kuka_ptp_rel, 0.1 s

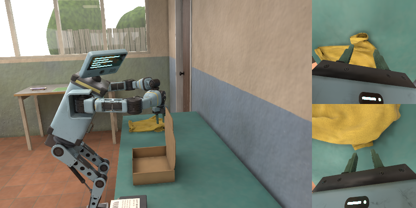R joints 118 18 -89 76 88 -90 -51, 587 -81 79, 0 0 -100, 95 33 0, 40. L joints 115 34 -77 86 -95 100 -52, 577 197 116, 0 0 -100, 97 -23 0, 59. Torso joints 364. Base. Camera 400 -1762 693, 9 96 -27, 99 -10 -3

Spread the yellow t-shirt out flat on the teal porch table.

R: PTP_REL {A1 -0.33, A2 -0.39, A3 -0.12, A4 -0.42, A5 -0.27, A6 0.30, A7 -0.87}
R: GRIP(34.6)
L: PTP_REL {A1 -0.63, A2 0.22, A3 -0.11, A4 0.17, A5 -0.42, A6 -0.39, A7 3.61}
L: GRIP(49.9)
